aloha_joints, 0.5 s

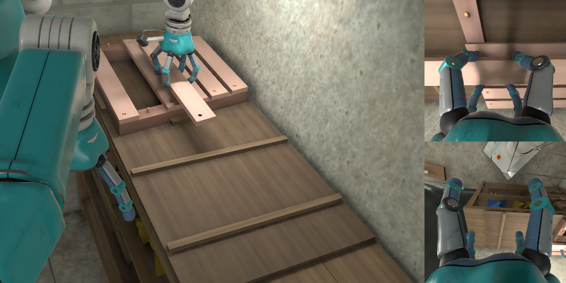R joints 92 21 -62 112 96 -100 19, 290 12 1060, 0 0 -100, 0 100 0, 126, tips 0 -73 123, 72 0 123, 0 72 123, -72 0 123. L joints 42 121 -85 112 107 -47 -9, 216 614 912, -2 1 -100, -100 7 2, 70, tips 0 45 123, 44 0 123, 0 -39 123, -39 0 123. Torso joints 469. Base. Camera 543 -377 1508, -17 78 -60, 96 28 9
[0.741, 2.119, -1.478, 1.957, 1.867, -0.819, -0.149, 0.56, 0.000, 0.045, 0.123, 0.044, 0.000, 0.123, 0.000, -0.039, 0.123, -0.039, 0.000, 0.123, 1.606, 0.367, -1.077, 1.953, 1.680, -1.738, 0.340, 1.00, 0.000, -0.073, 0.123, 0.072, 0.000, 0.123, 0.000, 0.072, 0.123, -0.072, 0.000, 0.123, 0.469, 0.000, 0.000, 0.000]

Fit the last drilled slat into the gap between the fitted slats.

[0.789, 2.314, -1.862, 1.940, 2.071, -0.627, -0.625, 0.44, 0.000, 0.023, 0.118, 0.009, 0.001, 0.112, 0.004, -0.006, 0.111, -0.007, 0.001, 0.111, 1.605, 0.367, -1.078, 1.953, 1.678, -1.737, 0.340, 1.00, 0.000, -0.073, 0.123, 0.072, 0.000, 0.123, 0.000, 0.072, 0.123, -0.072, 0.000, 0.123, 0.470, 0.000, 0.000, 0.000]
